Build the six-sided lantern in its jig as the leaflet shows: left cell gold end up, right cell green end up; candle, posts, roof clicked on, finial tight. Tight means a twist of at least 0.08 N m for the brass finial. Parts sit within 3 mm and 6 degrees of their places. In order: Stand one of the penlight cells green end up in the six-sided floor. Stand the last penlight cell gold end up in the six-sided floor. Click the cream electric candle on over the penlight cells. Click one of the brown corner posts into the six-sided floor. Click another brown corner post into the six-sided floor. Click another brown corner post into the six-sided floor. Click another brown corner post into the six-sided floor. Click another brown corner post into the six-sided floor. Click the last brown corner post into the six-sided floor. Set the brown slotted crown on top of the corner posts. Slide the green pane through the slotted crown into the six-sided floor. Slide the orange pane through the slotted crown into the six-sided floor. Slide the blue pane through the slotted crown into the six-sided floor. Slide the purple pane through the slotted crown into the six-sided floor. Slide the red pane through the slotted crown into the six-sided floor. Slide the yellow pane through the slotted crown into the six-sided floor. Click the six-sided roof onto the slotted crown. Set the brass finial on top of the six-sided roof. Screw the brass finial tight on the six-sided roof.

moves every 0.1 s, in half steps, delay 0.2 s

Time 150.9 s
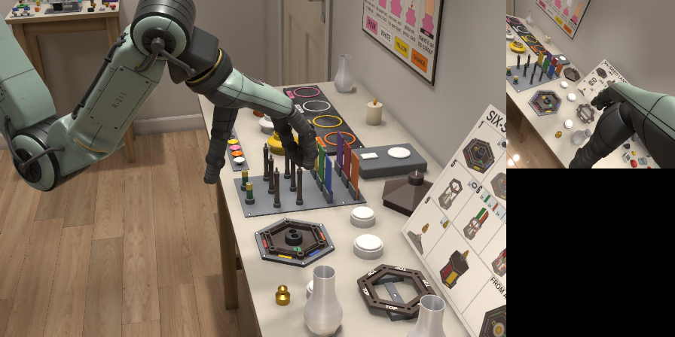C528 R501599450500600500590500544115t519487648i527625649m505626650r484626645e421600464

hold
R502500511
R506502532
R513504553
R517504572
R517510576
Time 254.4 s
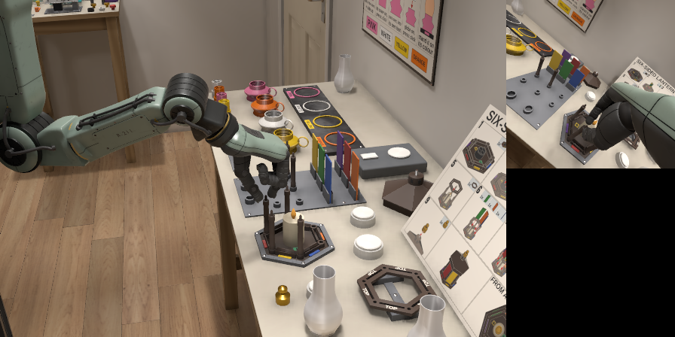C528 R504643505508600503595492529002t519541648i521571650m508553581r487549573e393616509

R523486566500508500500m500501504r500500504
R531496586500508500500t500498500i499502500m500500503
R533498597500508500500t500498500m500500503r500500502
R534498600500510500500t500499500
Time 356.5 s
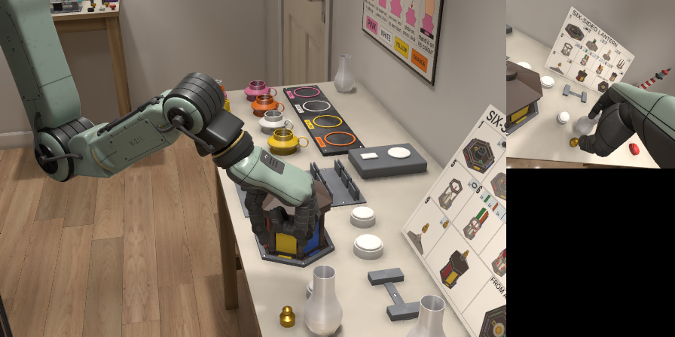C528 R512633451500600500598500482024t519526649i520586650m508552589r486548580e417613495

R501502492499536502500
R502502494499536502500
R502502494498536499500
R500502494498536499500
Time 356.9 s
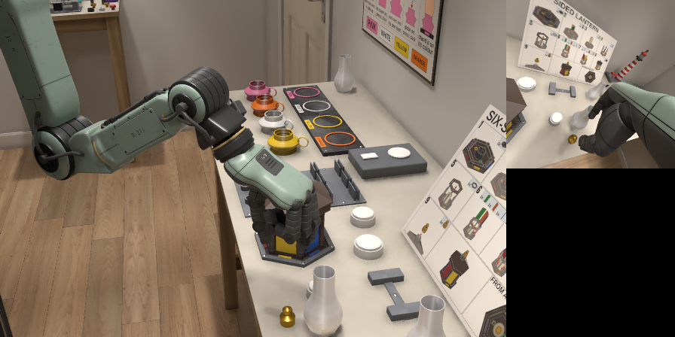C528 R512633450500600501589500455024t519526649i520586650m508552589r486548580e416614497

R500502494500536500500
R500504494500534500500
R500506494500534500500
R501506492499536502500
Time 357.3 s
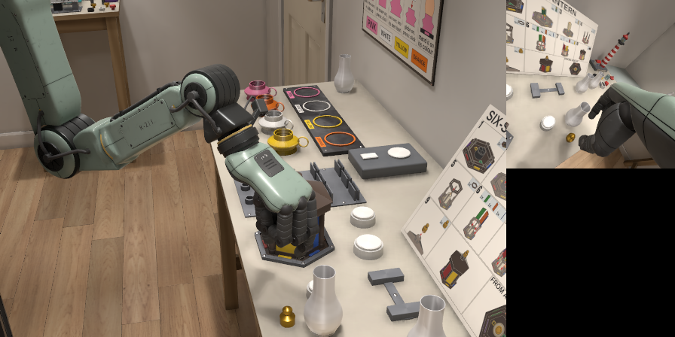C528 R512634448500600500573500432024t519526649i520586650m508552589r486548580e417614499

R501506492499536502500
R500508494500536500500
R500512494500536500500
R500514494497536501500
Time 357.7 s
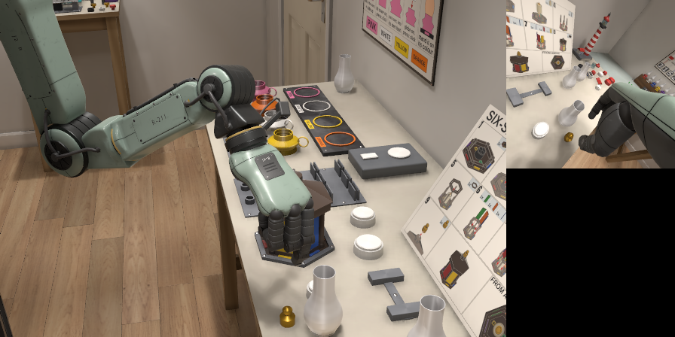C528 R512635446500600500552500415024t519526649i520586650m508552589r486548580e420613499

R500518494497536501500
R500524494500536500500
R502530494500534500500
R500548494500532500500
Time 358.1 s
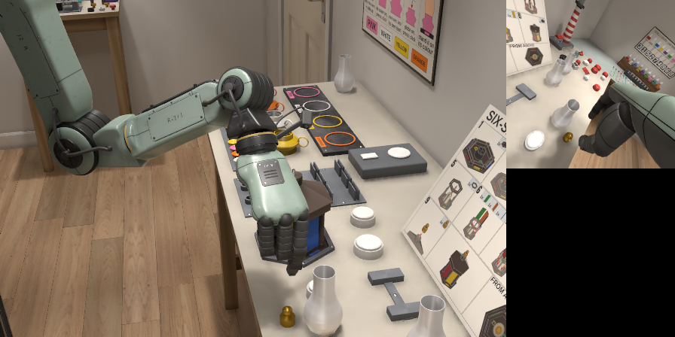C528 R512638445500600500526500404024t519526649i520586650m508552589r486548580e423612499

R500564494500526500500
R501562498500514500500
R500548500500504500500
R498528499
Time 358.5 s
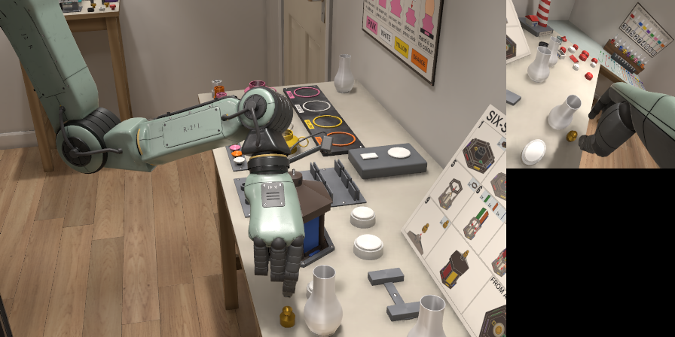C528 R512649443500600500503500400024t519526649i520586650m508552589r486548580e427611499

hold
R499500502
hold
R500500500
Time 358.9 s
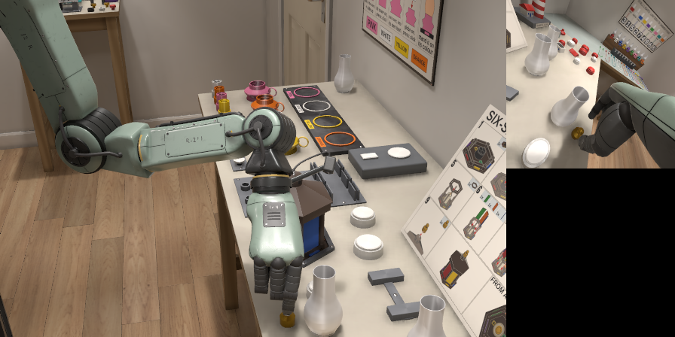C528 R512655443500600500501500400024t519526649i520586650m508552589r486548580e426612499

hold
hold
R502524501
R501546503
R501552503
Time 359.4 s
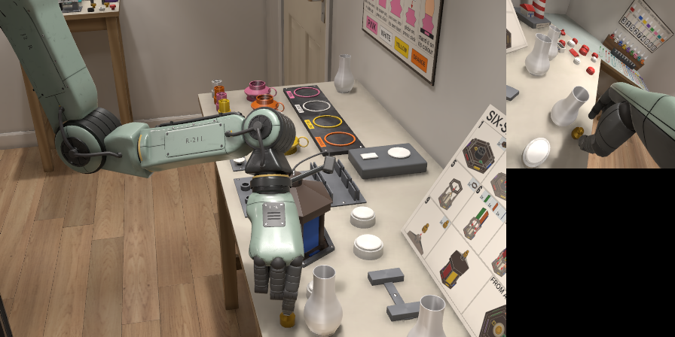C528 R512655443500600500501500400024t519526649i520586650m508552589r486548580e426612499

R500544500
R500526500
hold
hold
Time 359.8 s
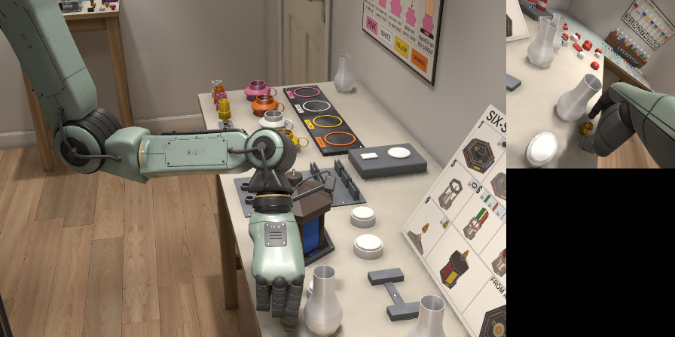C528 R512666444500600500501500400024t519526649i520586650m508552589r486548580e425612499

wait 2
Rt500504500i499498500
Rt500508500i500495500
Rt500510500i501492500
Rt500511500i501489500
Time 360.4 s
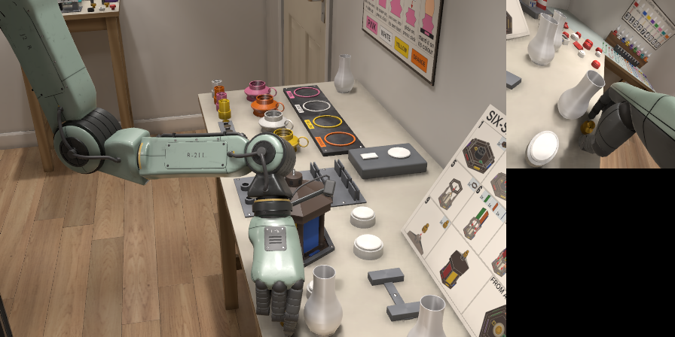C528 R512667444500600500501500400023t519527649i520586650m508552589r486548580e425612499

Rt500503500i501489500
Ri500500499r500500499
Rt501505498i501497498m500500497r500500497
Rt502511496i501495497m500500496r500500496
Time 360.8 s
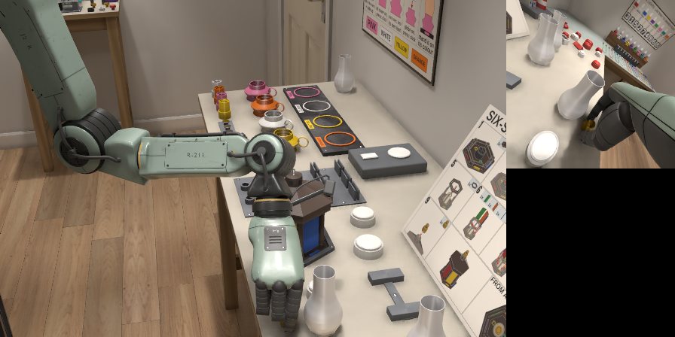C528 R512667444500600500501500400010t519536649i520577651m508552589r486548580e425612499

R500492500t501510497i501493498
R500476500t501510498i501491498m500500496r500500497
R500454500t500509498m500500496r500500497
R500432500m500500496r500500497
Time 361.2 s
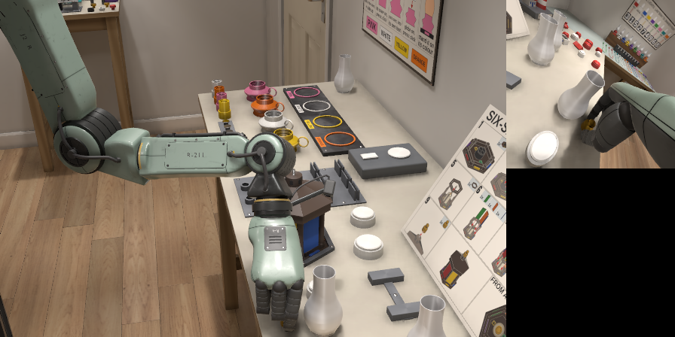C528 R512666444500600500501500400008t520537648i521578649m508552586r486548576e425612499

R499426502500492500500i501490498m500500496r500501497
R500434506499478502500m500500496r500501497
R501448515499470502500
R502456524502466501500m500501497r500501497
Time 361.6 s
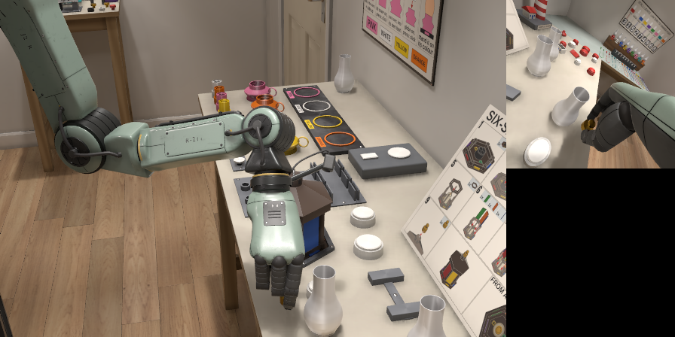C528 R512653444501600500503500400008t520537648i521577649m508552581r486549573e426612499

R505462534500464500500
R504468542500464500500
R504472548500464500500m500501499r500501498
R505470551500462500500
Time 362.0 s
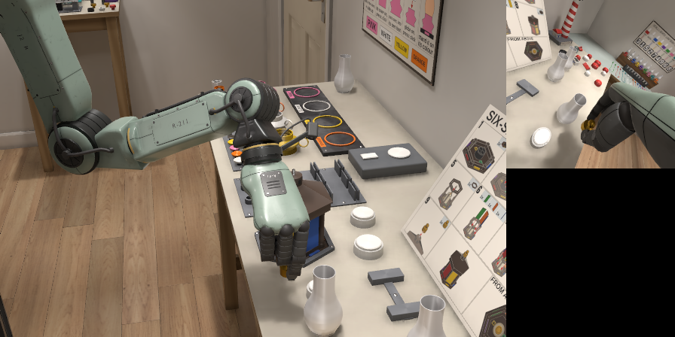C528 R513643449500600500528500404009t519537648i521577650m508553577r486550569e422613501

R505472551502462501500
R506472549503464499500
R505474551503464499500
R505472551502464501500
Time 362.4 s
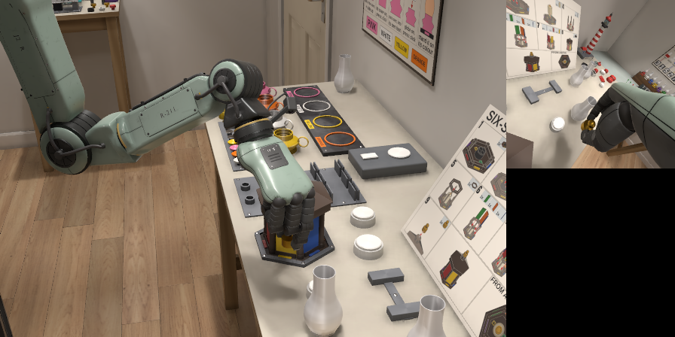C528 R514636460500600499554500416009t519537648i521577650m508554576r486551567e417614503

R505472551500464500500
R505472551500464500500
R505472551502464501500
R506472549502464501500
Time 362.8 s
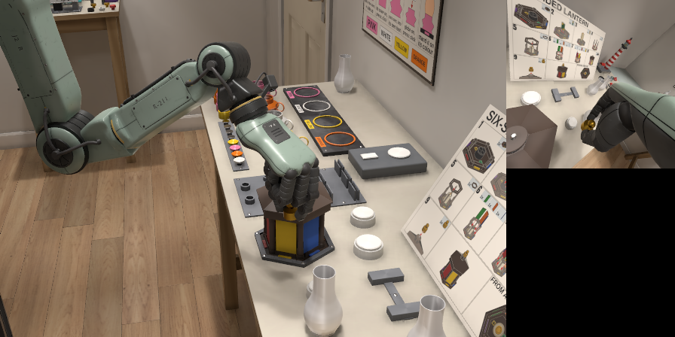C528 R515630471500600499575500434009t519537648i521577650m508554576r486551567e415614504

R506472549503464499500
R505472551503464499500
R505472551502464501500
R505472551500464500500
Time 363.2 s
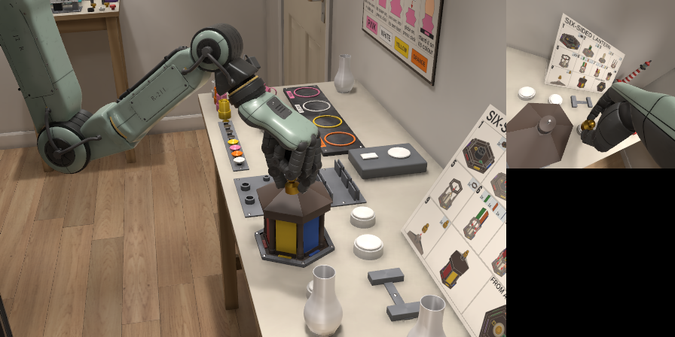C528 R516624482500600500591500458009t520537648i521577650m508554576r486551567e416614504

R506474549500464500500
R505480544502464501500
R503490537502464501500
R502506529502464501500
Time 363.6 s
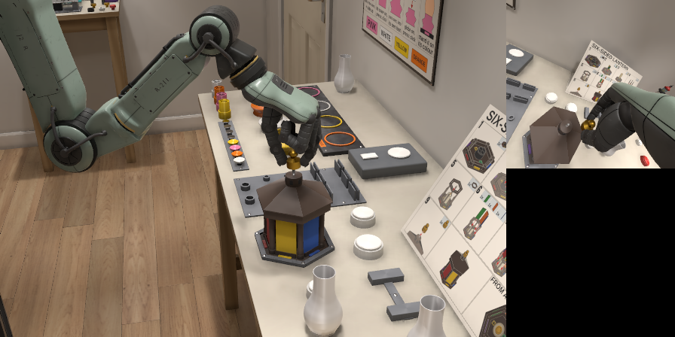C528 R517618493500600499599500484009t519537648i521577650m508554576r486551567e419614504

R501522520502468501500
R501534509502476501500
R499530502503486499500
hold
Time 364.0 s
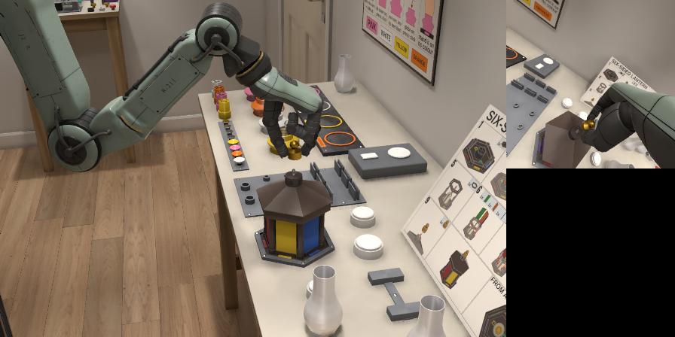C528 R518619500500600499599500511009t519537648i521577650m508554576r486551567e421613504

R500500500500498500500
hold
hold
R500500500
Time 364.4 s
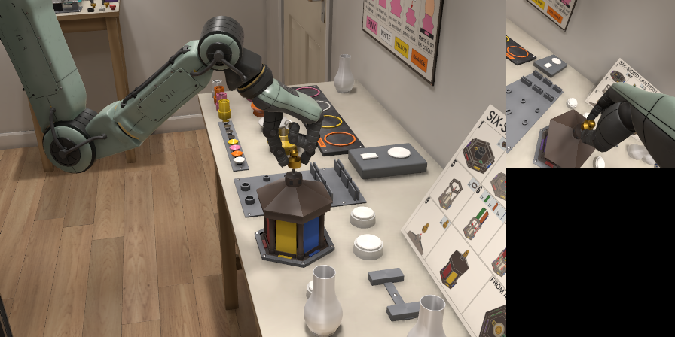C528 R518623501500600500598500518009t519537648i521577650m508554576r486551567e419614504

hold
hold
R500502500497500503500
R499506502495500507500
R499508502495500507500
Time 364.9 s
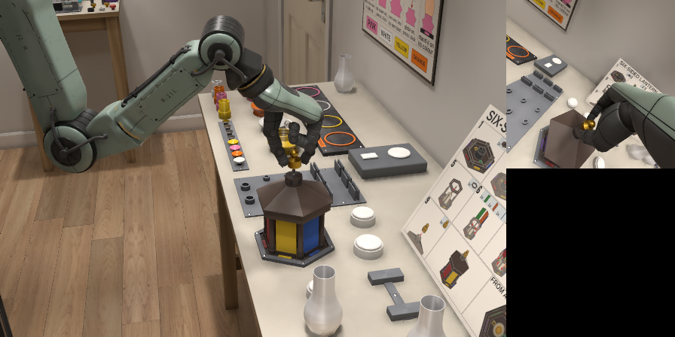C528 R518623501500600500598500518009t519537648i521577650m508554576r486551567e419614504

R500508500
R498508499
R498508499
R500508500
